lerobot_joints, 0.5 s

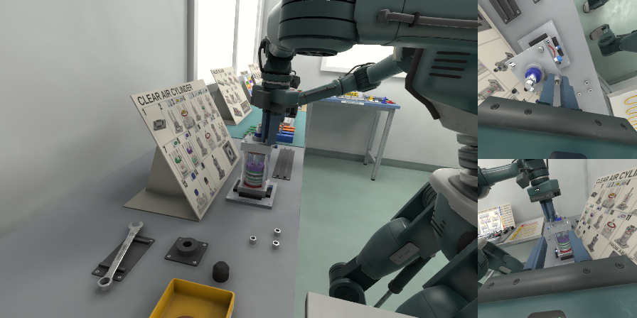R joints 29 68 -51 86 -12 71 -112, 424 -256 967, 12 99 -1, 99 -12 0, 40. L joints 90 9 -96 91 90 -84 131, 420 -35 950, 1 1 -100, -74 67 0, 12. Torso joints 415. Base. Camera 376 608 1143, 16 -92 -37, -98 -20 7
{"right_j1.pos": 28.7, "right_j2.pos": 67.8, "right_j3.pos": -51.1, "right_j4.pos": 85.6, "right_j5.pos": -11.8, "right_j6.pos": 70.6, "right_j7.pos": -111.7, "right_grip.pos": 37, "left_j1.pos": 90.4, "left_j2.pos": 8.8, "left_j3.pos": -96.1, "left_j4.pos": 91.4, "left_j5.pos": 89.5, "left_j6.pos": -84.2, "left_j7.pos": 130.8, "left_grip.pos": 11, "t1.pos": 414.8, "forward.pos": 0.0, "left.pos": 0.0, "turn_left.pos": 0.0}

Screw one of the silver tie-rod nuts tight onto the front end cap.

{"right_j1.pos": 28.7, "right_j2.pos": 67.7, "right_j3.pos": -51.1, "right_j4.pos": 85.4, "right_j5.pos": -11.8, "right_j6.pos": 70.7, "right_j7.pos": -111.8, "right_grip.pos": 37, "left_j1.pos": 89.8, "left_j2.pos": 8.8, "left_j3.pos": -95.7, "left_j4.pos": 91.2, "left_j5.pos": 89.1, "left_j6.pos": -84.4, "left_j7.pos": 70.3, "left_grip.pos": 0, "t1.pos": 416.1, "forward.pos": 0.0, "left.pos": -0.1, "turn_left.pos": 0.0}
